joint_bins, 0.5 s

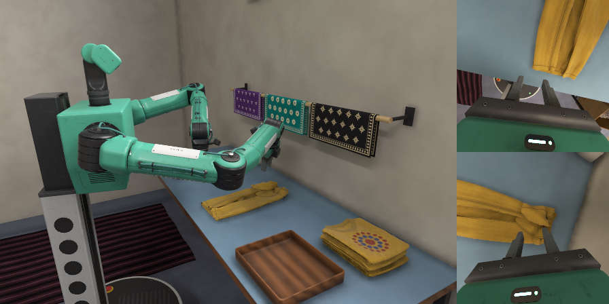R joints 79 18 -74 72 -90 79 -82, 705 0 161, 3 40 -91, 72 63 30, 41. L joints 102 20 -107 121 94 -73 116, 417 18 128, -2 0 -100, 31 -95 0, 40. Torso joints 609. Base. Camera 278 -1190 637, 20 93 -31, 98 -22 -3

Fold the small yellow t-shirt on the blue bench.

130 118 122 119 124 131 91 94 128 128 128 128 128 128 128 93 128 128 128 128
